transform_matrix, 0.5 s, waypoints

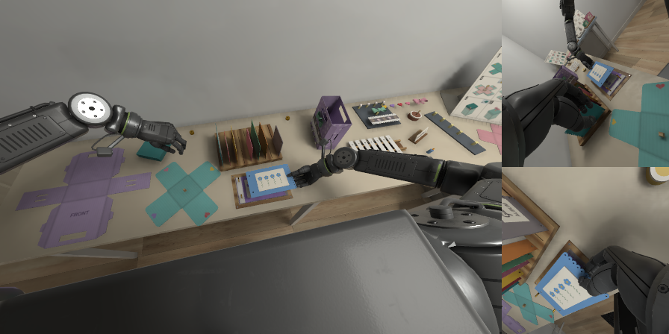R 368 -213 856, 7 98 -19, 12 -20 -97, 0, tips 14 39 101, 17 48 104, 4 47 102, -11 55 102, -23 57 92. L 456 147 1004, 10 -14 -99, 17 98 -12, 12, tips 13 -27 105, 20 -52 106, 5 -52 106, -8 -34 55, -18 -33 50. Base. Head -12 60. Camera 118 -14 1421, 49 -10 -87, -20 -98 0
right matrix: 0.990 0.121 0.067 0.368 -0.042 -0.202 0.979 -0.213 0.132 -0.972 -0.195 0.856; gripper: 0.000; thumb: 0.014 0.039 0.101; index: 0.017 0.048 0.104; middle: 0.004 0.047 0.102; ring: -0.011 0.055 0.102; little: -0.023 0.057 0.092
left matrix: -0.981 0.166 0.104 0.456 0.151 0.979 -0.137 0.147 -0.125 -0.118 -0.985 1.004; gripper: 0.012; thumb: 0.013 -0.027 0.105; index: 0.020 -0.052 0.106; middle: 0.005 -0.052 0.106; ring: -0.008 -0.034 0.055; little: -0.018 -0.033 0.050
base: 0.000 0.000 0.000
head: -0.205 1.048

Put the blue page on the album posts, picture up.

right matrix: 0.983 0.163 0.089 0.368 -0.051 -0.224 0.973 -0.176 0.179 -0.961 -0.212 0.862; thumb: 0.014 0.050 0.095; index: 0.017 0.041 0.101; middle: 0.003 0.042 0.100
left matrix: -0.981 0.166 0.105 0.456 0.151 0.979 -0.137 0.148 -0.125 -0.118 -0.985 1.004; thumb: 0.013 -0.026 0.104; index: 0.020 -0.052 0.105; ring: -0.008 -0.034 0.056; little: -0.017 -0.033 0.050
head: -0.206 1.047
